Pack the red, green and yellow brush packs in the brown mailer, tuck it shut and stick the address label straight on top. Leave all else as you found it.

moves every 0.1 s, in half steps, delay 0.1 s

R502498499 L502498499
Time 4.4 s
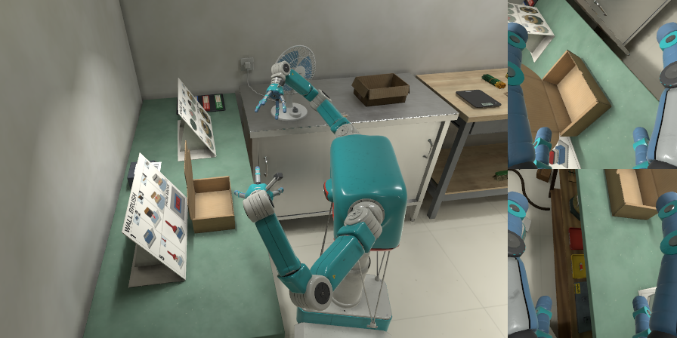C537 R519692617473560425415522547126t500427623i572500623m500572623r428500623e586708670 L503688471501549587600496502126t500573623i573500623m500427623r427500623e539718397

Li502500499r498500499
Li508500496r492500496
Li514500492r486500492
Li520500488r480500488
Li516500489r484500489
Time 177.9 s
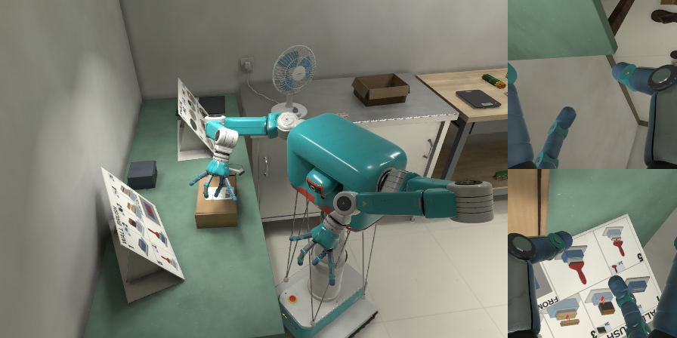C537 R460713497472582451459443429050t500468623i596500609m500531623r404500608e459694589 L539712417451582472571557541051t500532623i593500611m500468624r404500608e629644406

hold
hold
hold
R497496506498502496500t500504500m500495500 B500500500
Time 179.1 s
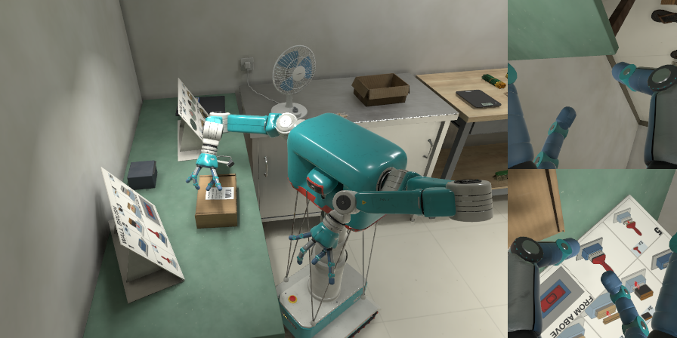C537 R449713507483577438429447453028t500478621i593500612m500519620r406500611e463699607 L539712417451582472571557541051t500532623i593500611m500468624r404500608e629643406

R465498532480520476500i503500497r497500497
R468496533480520476500i503500497
R468496533482518476500i502500498r497500497
R467496532481518474500i502500498r497500497
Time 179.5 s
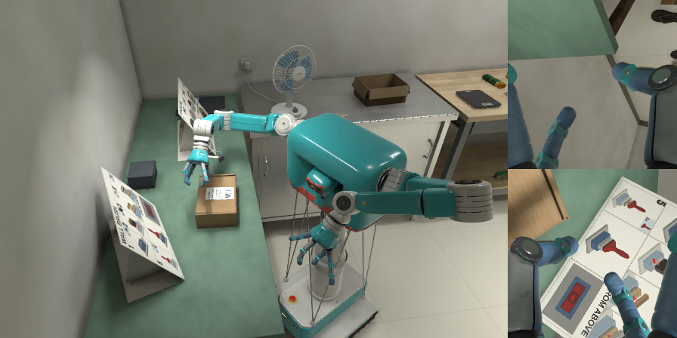C537 R442713514486570430415456472038t500474623i593500611m500525623r407500611e467702616 L539712417451582472571557541051t500532623i593500611m500468624r404500608e629643406

R467498532481518474500
R468498533482520476500i502500498
R465498532480520476500i502500498
R465500528479518475500i502500498
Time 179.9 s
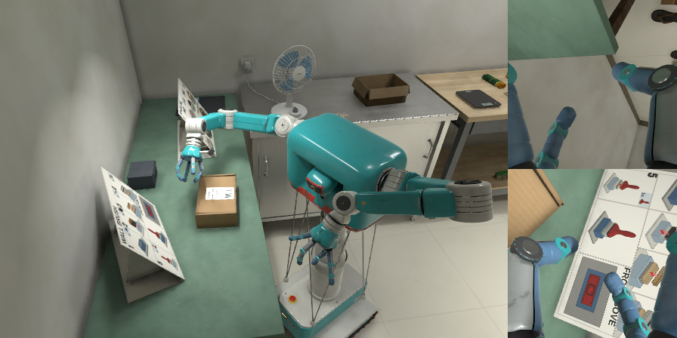C537 R435712521488562423405470491038t500474623i592500613m500525623r407500612e471704622 L539712417451582472571557541051t500532623i593500611m500468624r404500608e629643406

R464502526481518474500i502500498
R461504528482520476500
R454506529482520476500
R443510529481518474500i504500497e506520503
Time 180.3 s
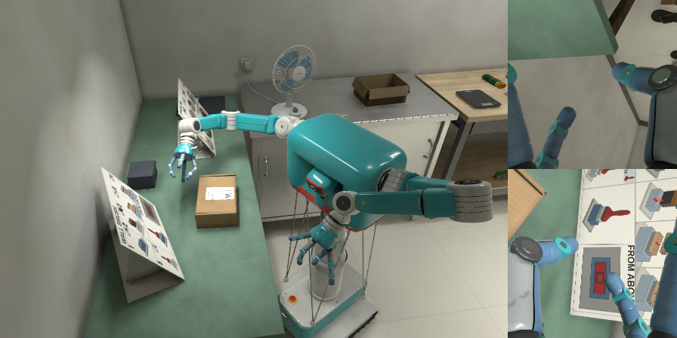C537 R426714527487553416401489508038t500474623i590500614m500525623r407500612e474709625 L539712417451582472571557541051t500532623i593500611m500468624r404500608e629643406

R431512528479518475500
R426518527480520476500
R424520523482520476500i503500497
R425520520482518476500i503500497
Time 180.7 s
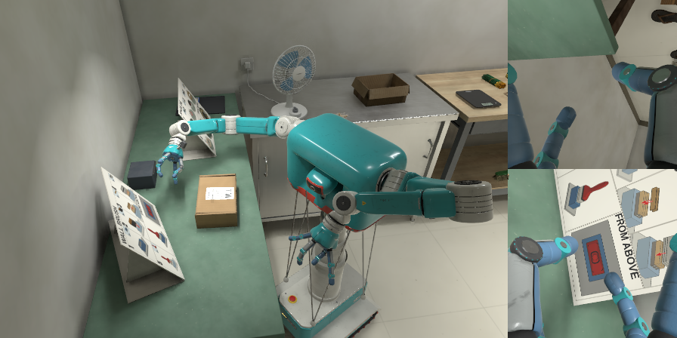C537 R410717532484543411403510522038t500474623i594500611m500526623r407500612e473714622 L539712417451582472571557541051t500532623i593500611m500468624r404500608e629644406

R424520519482518476500i503500497
R422520520482520476500i502500498
R425522518482520476500
R433522511485516481500
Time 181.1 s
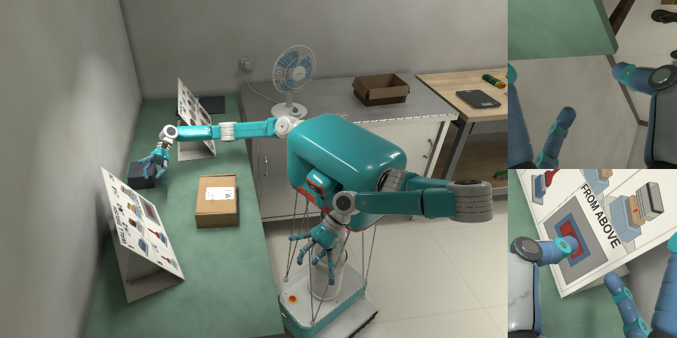C537 R393722536479534409411531533038t500474623i592500612m500526623r407500612e470718613 L539712417451582472571557541051t500532623i593500611m500468624r404500608e629644406

R441524500488512486500i502500498
R448528487493508492500i502500498
R452532478i502500498
R463526477
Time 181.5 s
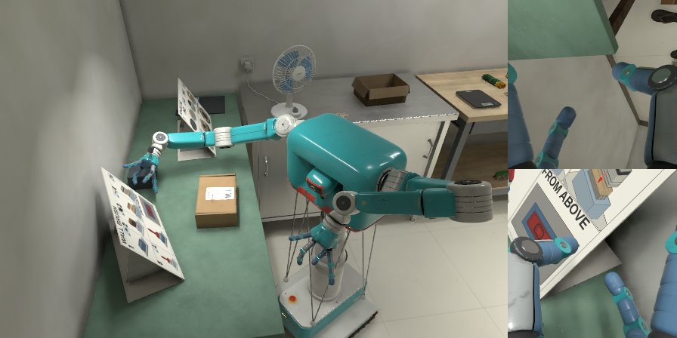C537 R381729534476531408415539535038t500474623i591500613m500526623r407500612e465717599 L539712417451582472571557541051t500532623i593500611m500468624r404500608e629644406

R474520482
R487510493
hold
hold
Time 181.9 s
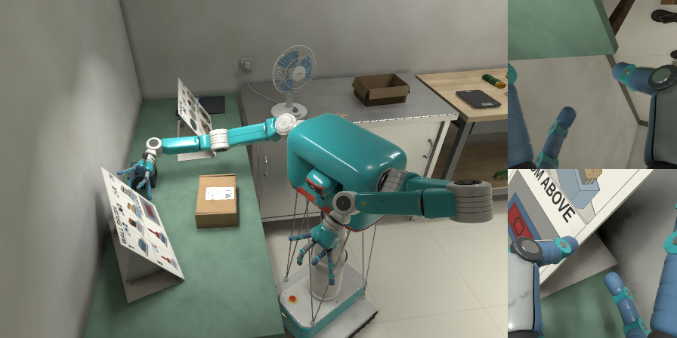C537 R378732532475531408415539536038t500474623i590500614m500526623r407500612e462714591 L539712417451582472571557541051t500532623i593500611m500468624r404500608e629644406

hold
R507496492
R516494482
R520494478
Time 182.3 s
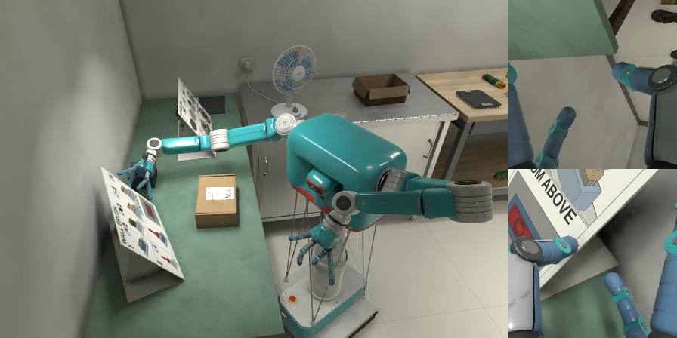C537 R379732530475531408415539536038t500474623i590500614m500526623r407500612e463716593 L539712417451582472571557541051t500532623i593500611m500468624r404500608e629644406

R520496478
R515498478
R513498477
R511498478
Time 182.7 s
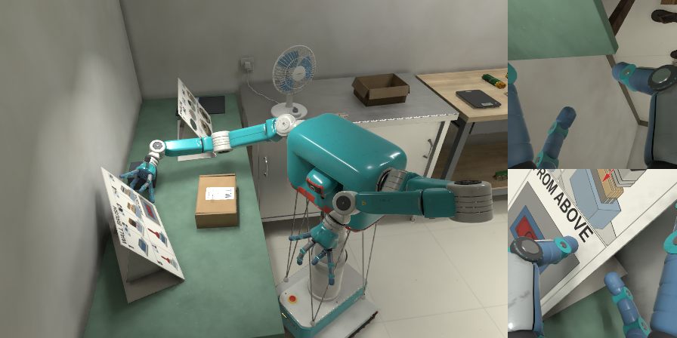C537 R382732524475531408415539536038t500474623i590500614m500526623r407500612e465719594 L539712417451582472571557541051t500532623i593500611m500468624r404500608e629644406

R510498481
R506496490
hold
hold
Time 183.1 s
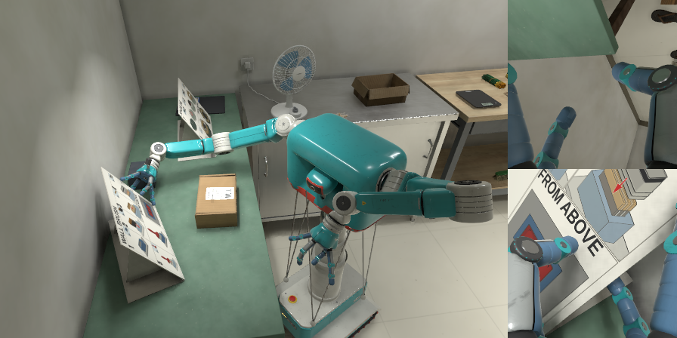C537 R383732522475531408415539536038t500474623i590500614m500526623r407500612e465720594 L539712417451582472571557541051t500532623i593500611m500468624r404500608e629644406

Rt500504500i506500495m500496500
Rm500495500
Rt500504500m500495500
Rt500504500i503500497m500495500
Rt500504500m500495500
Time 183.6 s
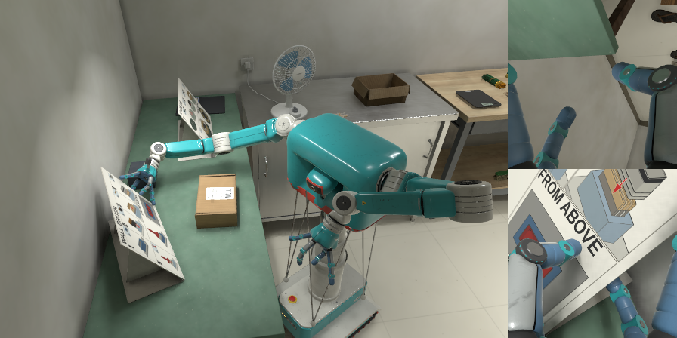C537 R383732522475531408415539536029t500479623i595500609m500521623r407500612e465720594 L539712417451582472571557541051t500532623i593500611m500468624r404500608e629644406

Rt500504500m500495500
Rt500504500m500495500
Rt500504500m500495500
Rt500504500m500495500
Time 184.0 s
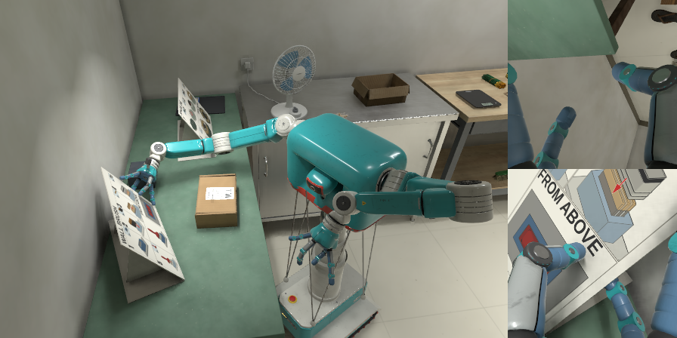C537 R383732522475531408415539536018t500484623i593500611m500516624r407500612e465720594 L539712417451582472571557541051t500532623i593500611m500468624r404500608e629644406

Rt500504500m500494499
Rt500504500m500499499
Rt500505500
Rt500505500
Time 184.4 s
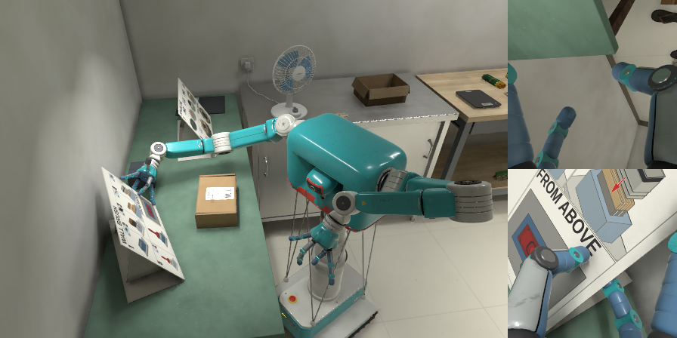C537 R383732522475531408415539536011t500489623i593500611m500513623r407500612e465720594 L539712417451582472571557541051t500532623i593500611m500468624r404500608e629644406

Rt500505500
Rt500505500
Rt500505500
Rt500501499m500498499
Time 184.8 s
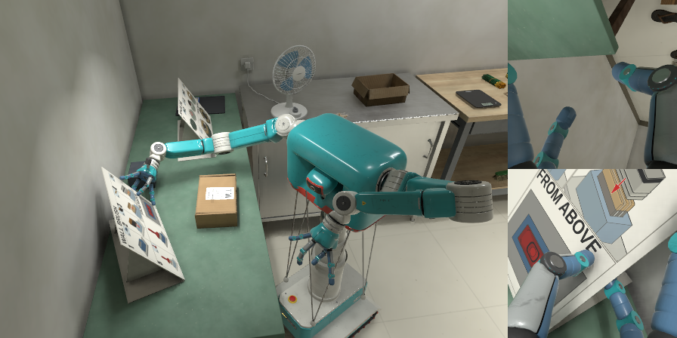C537 R383732522475531408415539536007t500494624i593500611m500514623r407500612e465720594 L539712417451582472571557541051t500532623i593500611m500468624r404500608e629644406

Rt500504497i502500498m500492496r498500498
Rt500507494i499500501m500486493r501500501
Rt500508494i496500503m500485492r504500503
Rt500507496i495500504r505500504
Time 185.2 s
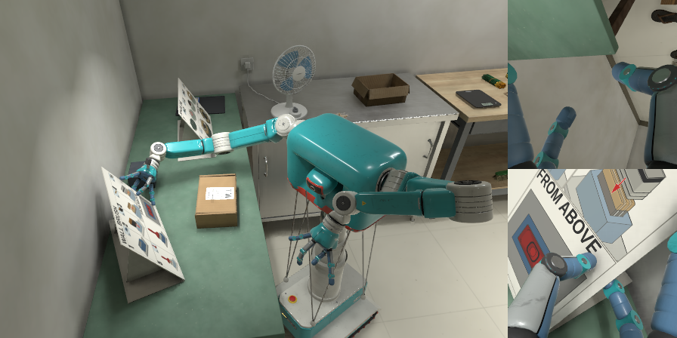C537 R383732522475531408415539536002t500496621i591500613m500512622r409500613e465720594 L539712417451582472571557541051t500532623i593500611m500468624r404500608e629644406

Rt500506497i495500504r505500504
Rt500505498i495500504r505500504
hold
hold
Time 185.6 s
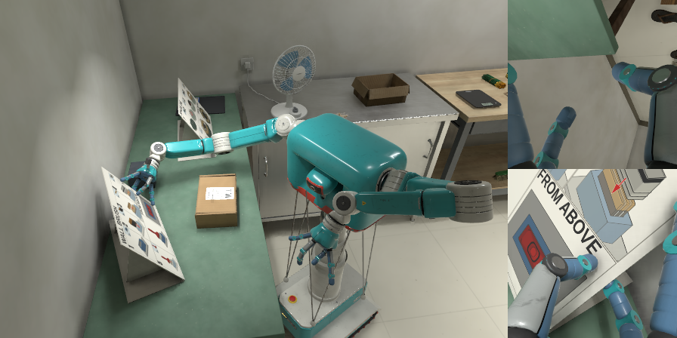C537 R383732522476531408415539536002t500497621i586500617m500512622r411500615e465720594 L539712417451582472571557541051t500532623i593500611m500468624r404500608e629644406

R511498508501504502500
R524498514501508502500
R534496520501510502500e522516566
R539496522501510502500t500504497m500485491
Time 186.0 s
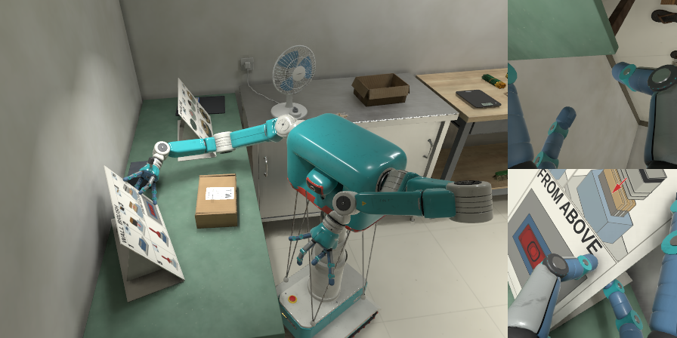C537 R387732524471532410417538540002t500497621i585500618m500512623r412500615e468723603 L539712417451582472571557541051t500532623i593500611m500468624r404500608e629644406

R541496521501510502500
R540496519501510502500
R540496519501510502500
R542496518501510502500
